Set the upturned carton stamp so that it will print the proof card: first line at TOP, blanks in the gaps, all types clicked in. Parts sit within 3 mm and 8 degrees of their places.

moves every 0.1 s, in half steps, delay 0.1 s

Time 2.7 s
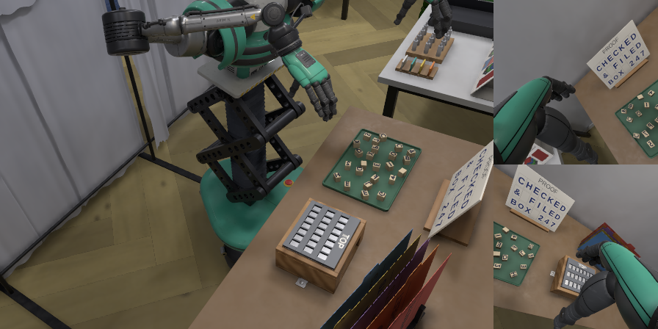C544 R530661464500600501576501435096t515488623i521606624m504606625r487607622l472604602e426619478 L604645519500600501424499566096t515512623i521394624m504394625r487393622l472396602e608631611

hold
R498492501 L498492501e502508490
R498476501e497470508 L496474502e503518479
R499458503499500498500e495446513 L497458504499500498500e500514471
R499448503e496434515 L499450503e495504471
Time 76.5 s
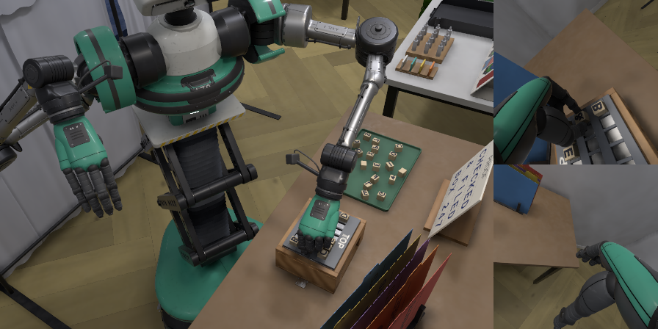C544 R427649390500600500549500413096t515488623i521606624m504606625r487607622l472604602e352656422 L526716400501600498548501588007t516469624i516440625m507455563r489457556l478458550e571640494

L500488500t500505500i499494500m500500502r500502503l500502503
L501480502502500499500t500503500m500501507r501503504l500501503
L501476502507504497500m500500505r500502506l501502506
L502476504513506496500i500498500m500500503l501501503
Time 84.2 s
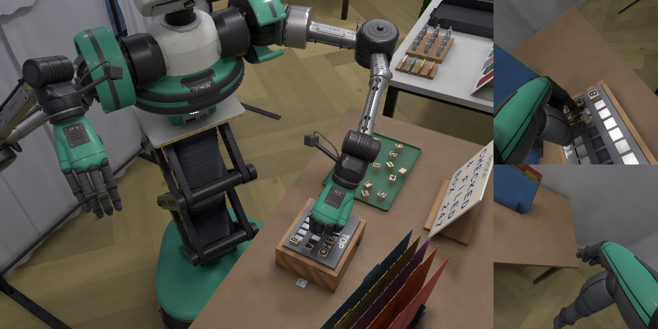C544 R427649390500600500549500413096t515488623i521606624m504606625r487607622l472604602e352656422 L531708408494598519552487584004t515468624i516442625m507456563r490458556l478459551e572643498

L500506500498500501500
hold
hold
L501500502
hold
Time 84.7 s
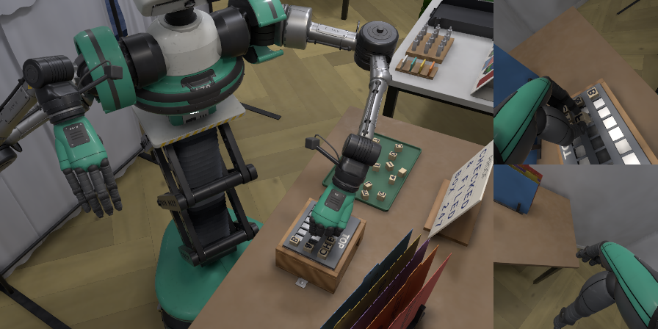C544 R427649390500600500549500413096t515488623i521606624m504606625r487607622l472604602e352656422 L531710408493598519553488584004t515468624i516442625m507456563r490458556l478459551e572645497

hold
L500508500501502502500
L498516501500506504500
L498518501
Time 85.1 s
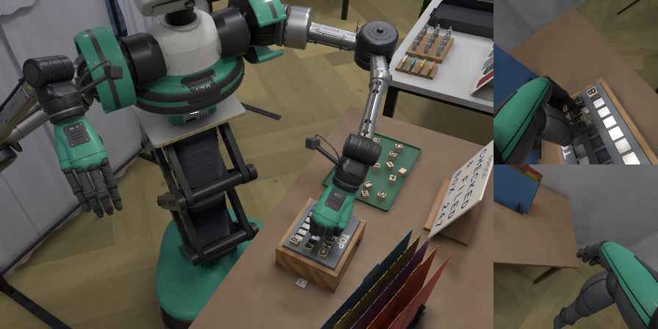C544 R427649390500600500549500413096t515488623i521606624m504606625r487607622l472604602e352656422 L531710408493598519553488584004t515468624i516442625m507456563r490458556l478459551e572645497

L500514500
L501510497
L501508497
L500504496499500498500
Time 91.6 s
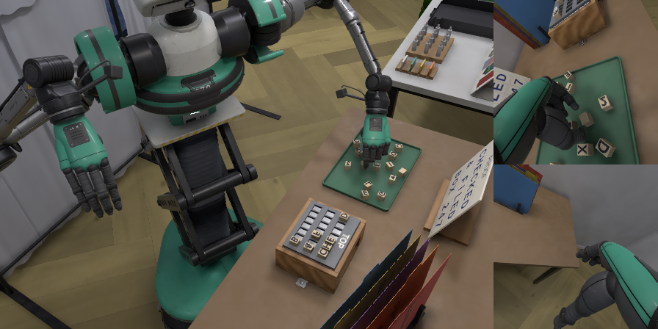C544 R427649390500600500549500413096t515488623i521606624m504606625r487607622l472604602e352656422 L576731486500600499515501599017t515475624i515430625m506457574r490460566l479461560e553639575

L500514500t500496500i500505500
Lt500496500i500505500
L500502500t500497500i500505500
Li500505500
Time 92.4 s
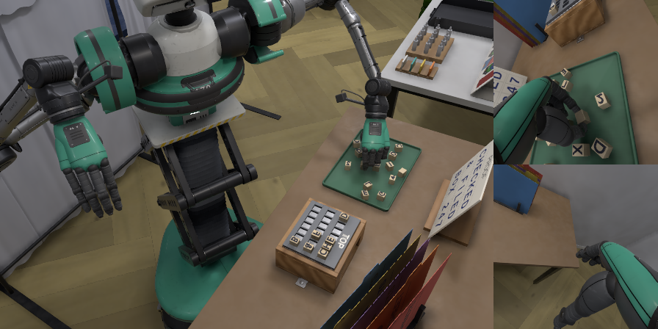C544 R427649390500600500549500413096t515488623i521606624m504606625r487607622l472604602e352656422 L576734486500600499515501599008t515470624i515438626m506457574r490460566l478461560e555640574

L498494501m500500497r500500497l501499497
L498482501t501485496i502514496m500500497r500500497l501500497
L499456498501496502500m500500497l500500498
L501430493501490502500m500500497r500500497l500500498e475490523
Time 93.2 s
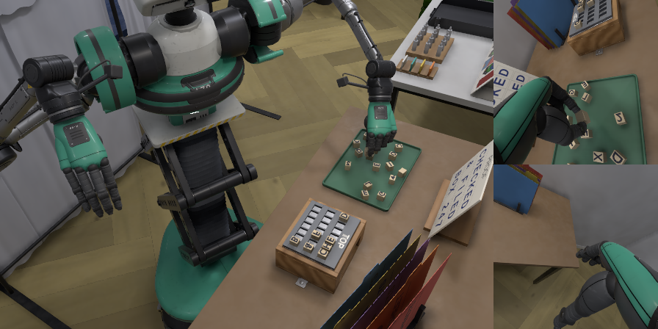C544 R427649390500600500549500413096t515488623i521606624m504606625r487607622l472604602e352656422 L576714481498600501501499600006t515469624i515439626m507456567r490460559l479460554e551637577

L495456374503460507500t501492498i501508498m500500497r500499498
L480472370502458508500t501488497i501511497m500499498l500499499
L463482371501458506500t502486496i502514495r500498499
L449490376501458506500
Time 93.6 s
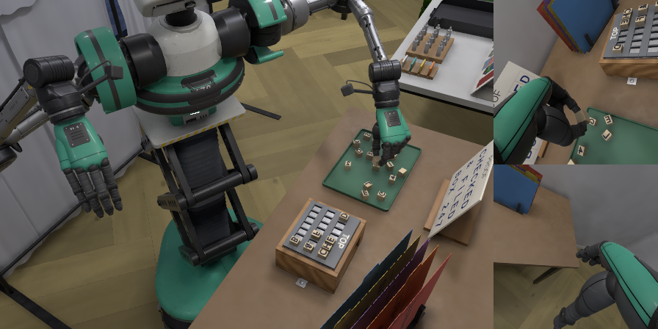C544 R428649390500600500549500413096t515488623i521606624m504606625r487607622l472604602e352656422 L575704456493600503473495596006t515469624i515439626m507456563r490459557l478459551e565638561

L438496379501456506500t501488497i502512496
L429498383501456506500e535508355
L419500390501458506500t501487496i502513496
L410498399501460506500
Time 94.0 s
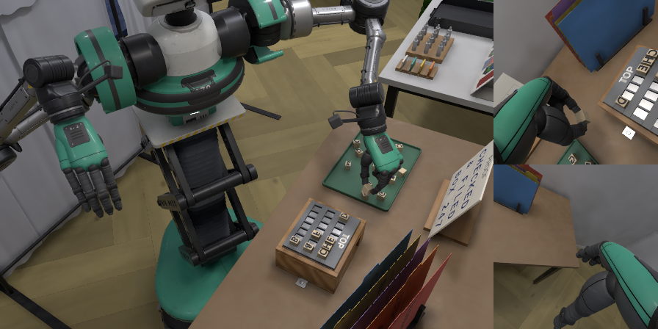C544 R427649390500600500549500413096t515488623i521606624m504606625r487607622l472604602e352656422 L563702430488599501445492583006t515469624i516439625m507455563r490457556l478458551e576641533

L396500417501460506500
L389498431498462505500t501488496i502512496e476508367
L396510445497468504500t501489497e470508386
L412522460497476504500
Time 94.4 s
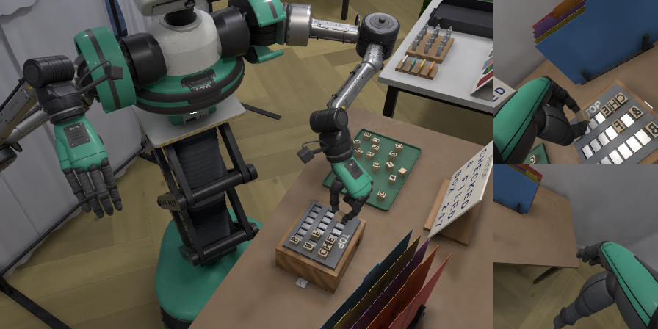C544 R427649390500600500549500413096t515488623i521606624m504606625r487607622l472604602e352656422 L542702411483599497424489564006t515468624i516439626m507455563r490457556l478458551e574643503

L443532478499484503500t501488496
L476534492499488503500t501487496i501513496
L493528499
L498516501t501486496
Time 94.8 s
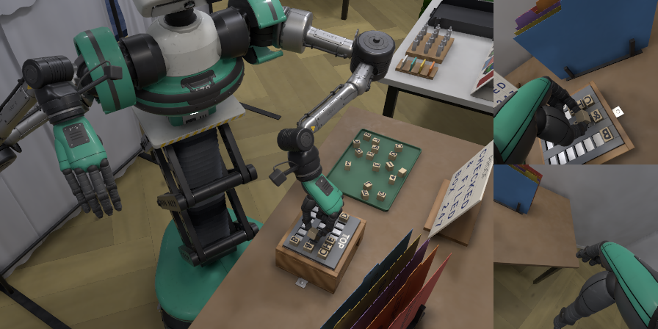C544 R427649390500600500549500413096t515488623i521606624m504606625r487607622l472604602e352656422 L529708405482598494416488553006t515468624i516439625m507455563r490457556l478458551e569647489

hold
hold
Lt501488497
hold
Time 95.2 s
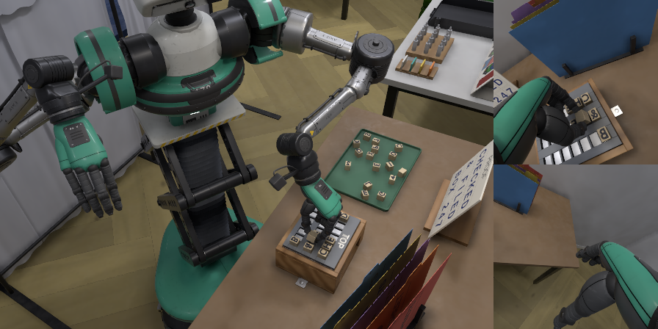C544 R427649390500600500549500413096t515488623i521606624m504606625r487607622l472604602e352656422 L529710405482598493416488553006t515468624i515439626m507455563r490457556l478458551e568648489

hold
L503500501503500501500t501489496i502511496
L504502503t501489497
L503508501t501490497i501510497
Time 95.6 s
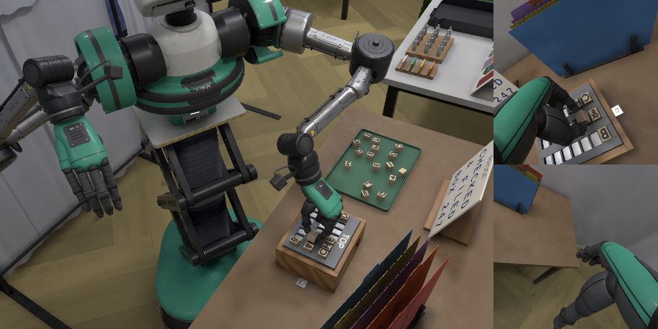C544 R427649390500600500549500413096t515488623i521606624m504606625r487607622l472604602e352656422 L529710405482598494416487552007t515469624i515439625m507455563r490457556l478458551e568648489

L501514502502500499500t502487496i502512496
L500516500t502486496i502514496
L500514500
L500510500t501486496
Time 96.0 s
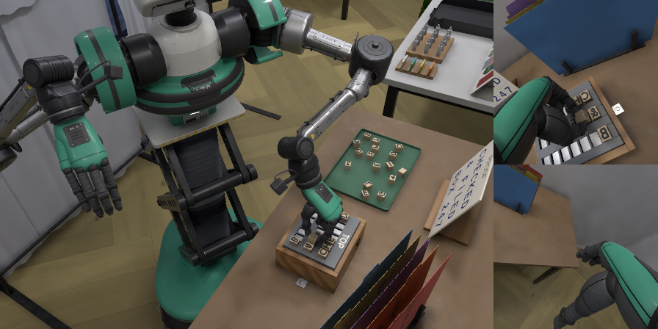C544 R427649390500600500549500413096t515488623i521606624m504606625r487607622l472604602e352656422 L529713405482598495416487552006t516469624i515439626m507455563r490457556l478458551e568649489

L503506501
L505504502501500497500t501487496
L505504502502500495500
L500504500505500487500t501488497i502512496
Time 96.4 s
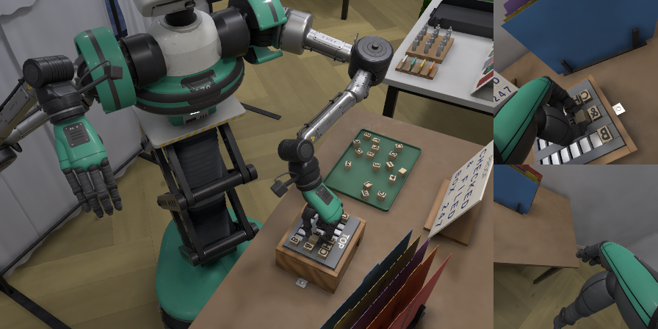C544 R427649390500600500549500413096t515488623i521606624m504606625r487607622l472604602e352656422 L530714406483598496416488552006t515469624i515439626m507455563r490457556l478458551e568650489

L495506498508500480500i502511497e481492465
L492506497509500478500t501488497
L492502497508500479500i501510497
L495502498t500489497i501509497
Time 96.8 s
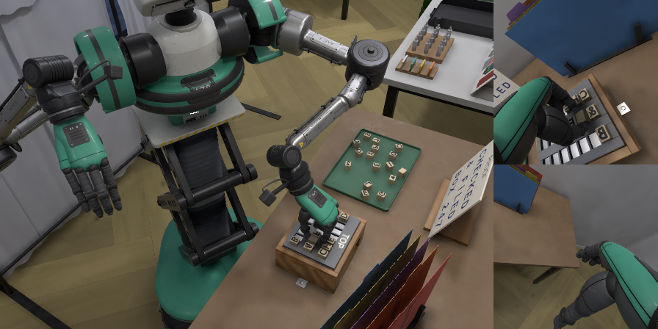C544 R427649390500600500549500413096t515488623i521606624m504606625r487607622l472604602e352656422 L529715405497600501415497552007t516469624i516439626m507455563r490457556l478458551e565649483

Lt500490497i501509497
Lt500491497i501508497
Lt501491498
Lt501493498i501506498
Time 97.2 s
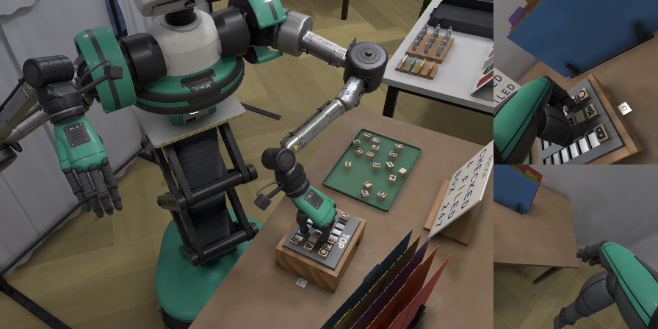C544 R427649390500600500549500413096t515488623i521606624m504606625r487607622l472604602e352656422 L529715405500600502415499552007t515469624i515439626m507455563r490457556l478458551e563649480

L500500500t500498500i500502500
L500502500t500501500i500499500
Lt500501500i500499500
L500502500502500499500t500501500i500498500
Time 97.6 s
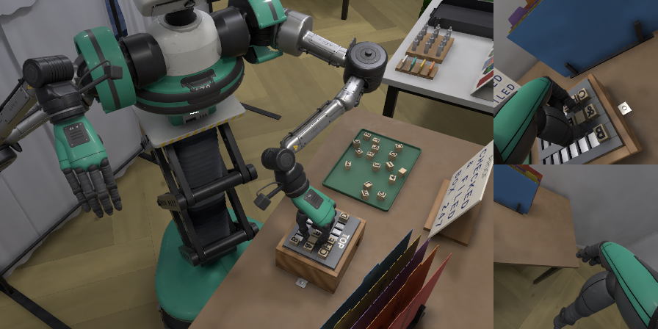C544 R427649390500600500549500413096t515488623i521606624m504606625r487607622l472604602e352656422 L529716405500600502415499552009t515471625i515438626m507455563r490457556l478458551e563649480

L498500501t500502500i500497500
L498498501t500505500i499492500m500500502r500501501l500501501
L498490501t500504500i499492500m500499504r500502504l500500503
L500482500t500501500i499492500m500500505l500501504
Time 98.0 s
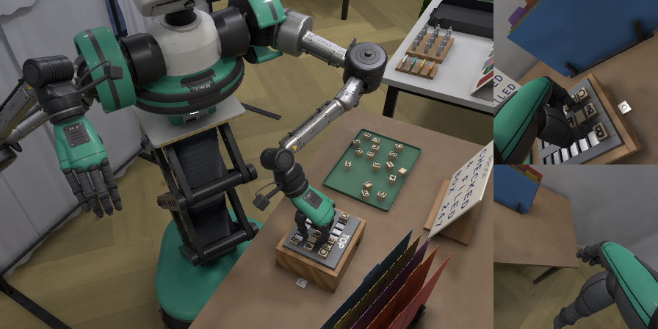C544 R427649390500600500549500413096t515488623i521606624m504606625r487607622l472604602e352656422 L528715405500600503415499552014t515474625i515436625m507455564r490458557l478459552e563649480

L501478502501500506500m499502507r500501507l501503504
L497478504503500512500m499501506l501502504
L485486510506500513500i500501500m500501504r500500504l501501504
L476496514504500509500i500503500m500500502r500500502
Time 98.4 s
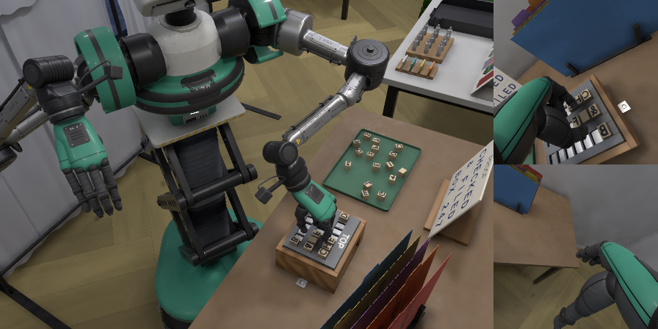C544 R427649390500600500549500413096t515488623i521606624m504606625r487607622l472604602e352656422 L528711406495600504415494552017t515474625i515429625m506456572r490460564l478461557e564648481

L483506510503500505500m500500502r500500502
L494514505l500500501
L501518502
L501522502i500501500
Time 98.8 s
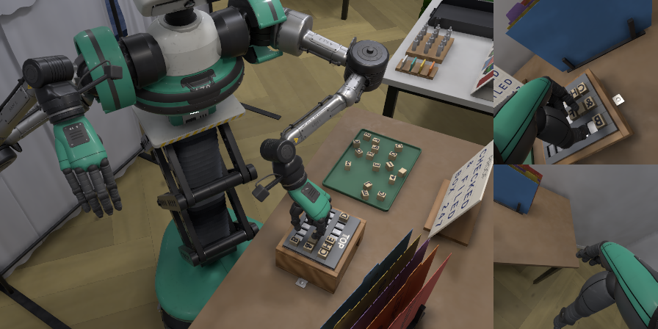C544 R427649390500600500549500413096t515488623i521606624m504606625r487607622l472604602e352656422 L525712408492600505415490552015t515474625i515432625m506457574r490460566l479461559e564649482

hold
Li500499501
hold
L497518504504502503500
Li500498502
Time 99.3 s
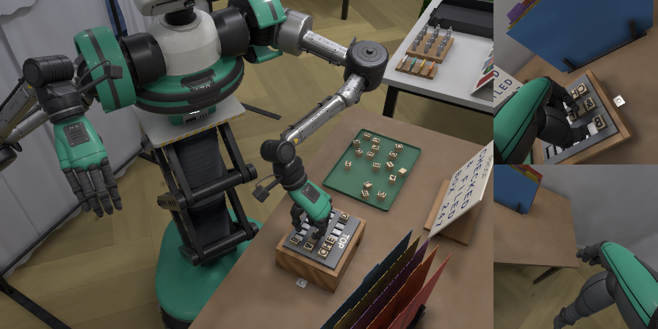C544 R427649390500600500549500413096t515488623i521606624m504606625r487607622l472604602e352656422 L525712407493600504415492552014t515474625i515434625m506457574r490459566l478461560e564649482

Lt500501500i500496502
L497512504i501495502
L497504504e502494499
L504482505504502503500i500495501e507484505
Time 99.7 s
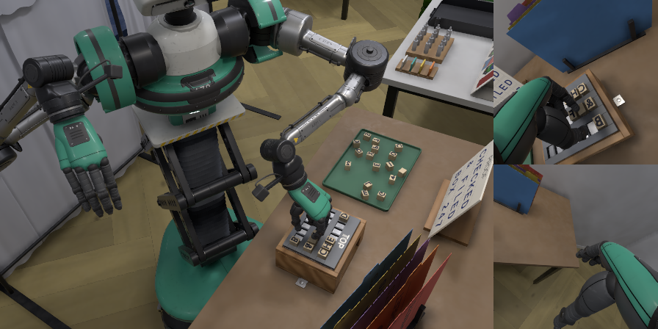C544 R427649390500600500549500413096t515488623i521606624m504606625r487607622l472604602e352656422 L525712408493600505415491552015t515475625i515433626m506457574r490459566l478461560e564649482

L520460508501506502500i500495500e517476521
L556450524500518500500i499499499e539468563
L589462546499530498500i499502499
L605480563499536498500
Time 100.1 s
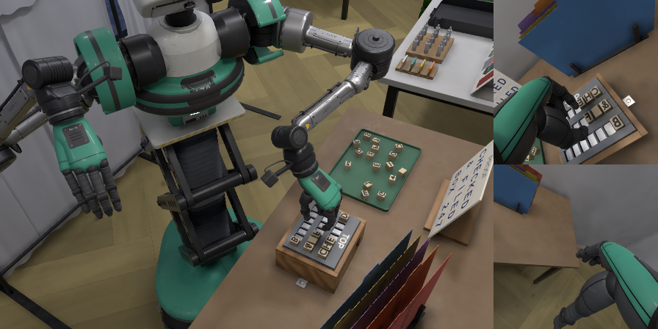C544 R427649389500600500549500413096t515488623i521606624m504606625r487607622l472604602e352656422 L533705411493600506420491560018t515475625i515429626m506456574r490459566l479461560e568644488

L603496575499540498500
L592502589496544497500i500501500
L579502600496546497500
L568502609496548497500
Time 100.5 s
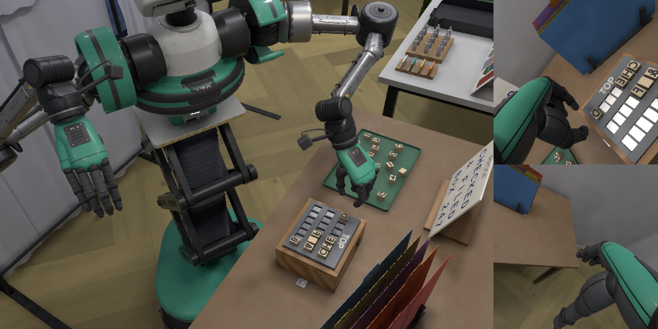C544 R428649390500600500549500413096t515488623i521606624m504606625r487607622l472604602e352656422 L553704428496600506442493581017t515475625i515430626m506457574r490459566l479461560e577642519

L558502616497548499500
L549504621497548499500
L539508623497548499500
L523516627497548499500e415488627
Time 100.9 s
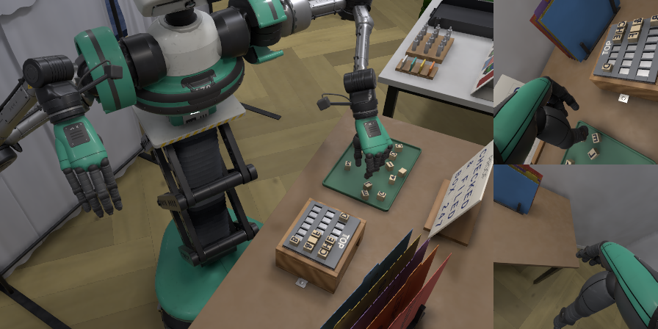C544 R427649390500600500549500413096t515488623i521606624m504606625r487607622l472604602e352656422 L565704453499600504474496596017t515475625i515430626m506457574r490459566l479461560e569639554

L507522625497546499500e410490608
L493540614497544499500e419490581
L485562603498542501500e438490552
L487578570499534503500e473498522
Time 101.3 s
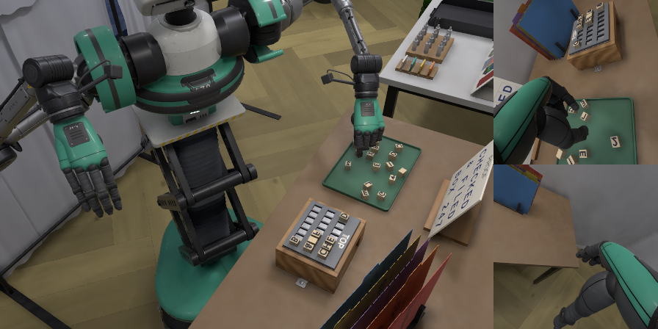C544 R427649390500600500549500413096t515488623i521606624m504606625r487607622l472604602e352656422 L565711478502600501506499600017t515475625i515430626m506457574r490459566l479461560e550636578

L494582538499528503500e506510495
L500566513501520502500e523514482
L502546504500512500500
L499526503
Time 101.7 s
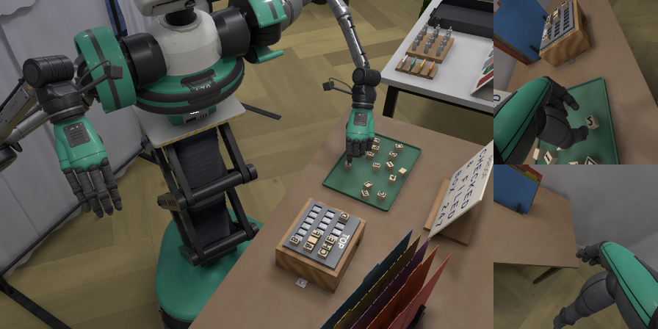C544 R427649390500600500549500413096t515488623i521606624m504606625r487607622l472604602e352656422 L564726486500600500524500597017t515475625i515430626m506457574r490459566l479461560e549637579

L498512501500502500500
L500506500
L500502500
hold
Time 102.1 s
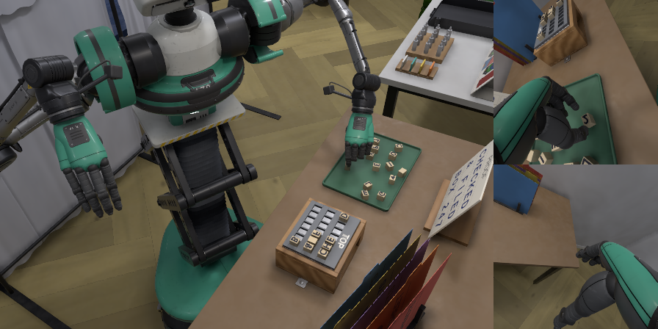C544 R427649390500600500549500413096t515488623i521606624m504606625r487607622l472604602e352656422 L564729486500600500526500597017t515475625i515430626m506457574r490459566l479461560e551638577

hold
L500506500500502500500
L500512500502504499500
L500518500
L500522500500502500500t500497500i500504500
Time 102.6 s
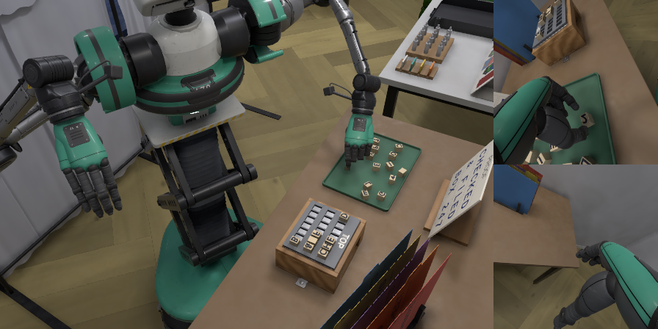C544 R427649390500600500549500413096t515488623i521606624m504606625r487607622l472604602e352656422 L564730486500600500527500596017t515475625i515430626m506457574r490459566l479461560e551638577

L500518500t500494500i500506500
L500512500i500506500
L500506500t500495500i501506500
Lt500499500i500502500
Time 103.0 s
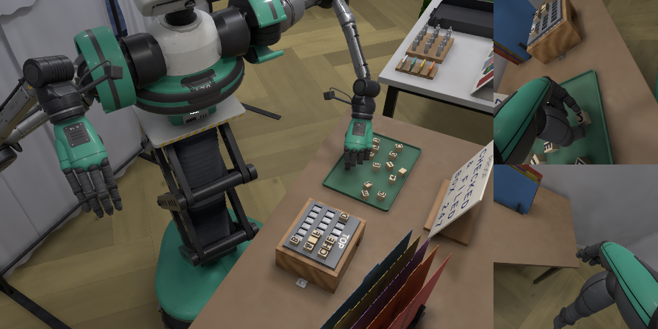C544 R427649390500600500549500413096t515488623i521606624m504606625r487607622l472604602e352656422 L564734486500600500528500596009t515471625i515435626m506457574r490459566l479461560e553639575

Lt500494498i501507498m500500499r500500499l500500499
Lt501489496i502512496m500500497r500500497l501500497
Lt501486495i502514495
Lt501486496m500500497r500500497l501499497
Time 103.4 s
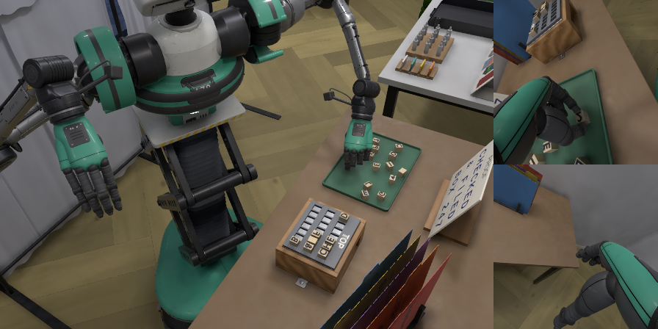C544 R427649390500600500549500413096t515488623i521606624m504606625r487607622l472604602e352656422 L564734486500600500528500596006t515469624i516438625m506456573r490459565l479461558e554639575

Lm500500497r500500497l501500497
L500494500i502513496m500500497r500500497l500500498
L500486500m500500497r500500497l500500498
L498464501501506502500
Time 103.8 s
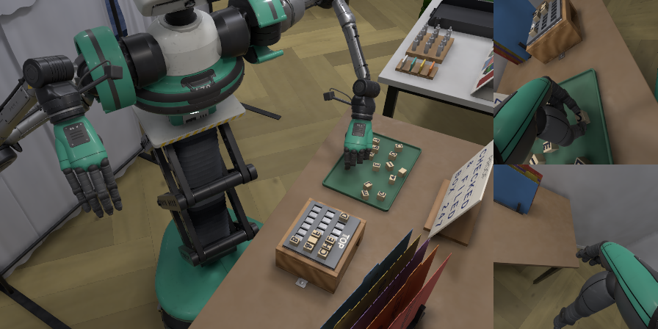C544 R427649390500600500549500413096t515488623i521606624m504606625r487607622l472604602e352656422 L564734486500600500528500596006t515468624i515439625m506456569r490460561l479461555e553639575

L497440499503516501500m500500497r500499497l500499498
L493412490503534501500
L486394476505552502500m500500497l500499498e514510487
L470398448508564503500m500500497r499499498
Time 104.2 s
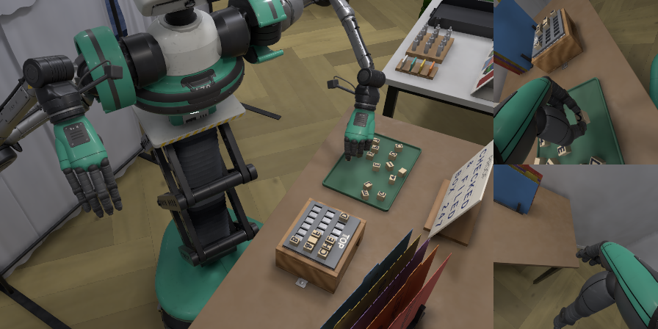C544 R427649390500600500549500413096t515488623i521606624m504606625r487607622l472604602e352656422 L563722485500600501540499592006t515468624i516439625m506456566r490459558l479460553e551638577

L458418422510570502500
L448446405510574502500
L442468397509574500500
L439484396509574500500
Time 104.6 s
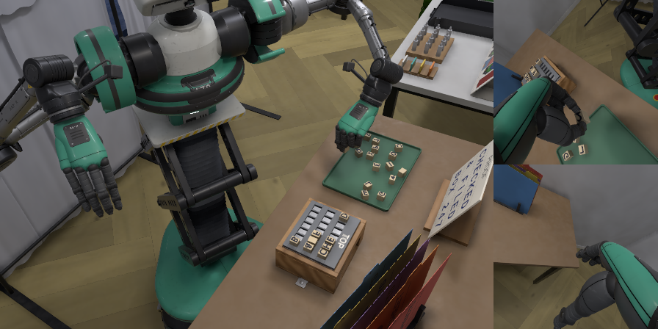C544 R427649390500600500549500413096t515488623i521606624m504606625r487607622l472604602e352656422 L555704471501600507579495562006t515468624i516439625m507456563r490458556l478459551e565639561

L440492398508574498500
L439496396507574497500e525494317
L436498395506572495500e500492316
L435496392505572493500e474494313
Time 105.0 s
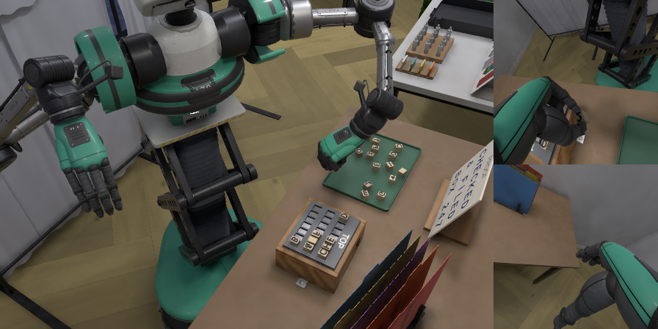C544 R427649390500600500549500413096t515488623i521606624m504606625r487607622l472604602e352656422 L543702449507599511599492511006t515468624i516439625m507456563r490458556l478459551e577639524

L433498392504568494500e453498327
L442510408502558495500e442504355
L455522429503546496500e443508394
L474532459501532497500
